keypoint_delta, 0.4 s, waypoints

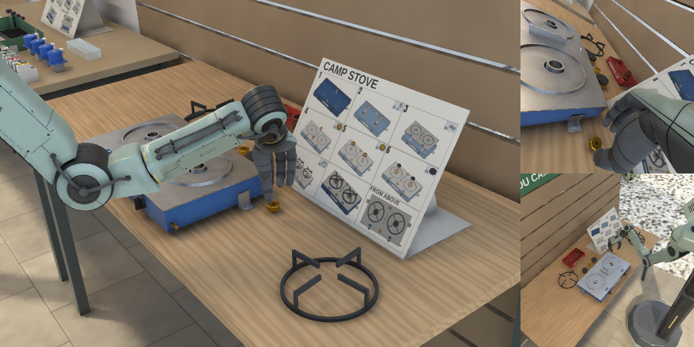R -20 675 1193, 0 100 0, 17 0 98, 43, tips 19 25 148, 27 87 149, 6 87 150, -16 88 145. Base. Camera 1558, -3 47 88, 100 6 0

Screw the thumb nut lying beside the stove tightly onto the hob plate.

R499522501502499507500499492t500506500i500496500m500495500r500495500 B500500500
